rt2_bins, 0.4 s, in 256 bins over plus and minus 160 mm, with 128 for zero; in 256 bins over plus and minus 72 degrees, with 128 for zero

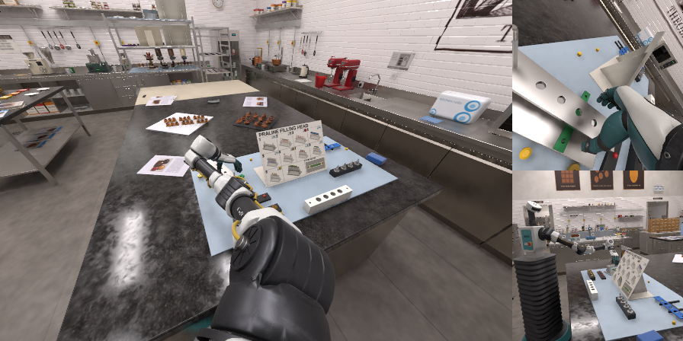R 333 -720 107, -8 6 -99, -58 -82 0, 84, tips 15 -3 124, 21 96 125, 4 96 125, -13 97 121, -28 98 106. Base. Head -75 38. Camera 14 -90 661, 21 -76 -61, -96 -26 0

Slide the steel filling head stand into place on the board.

0 130 127 110 128 128 127 32 128 128 128 128 128 128 128 128 128 128 128 128 128 128 128 128 128 128 128 128
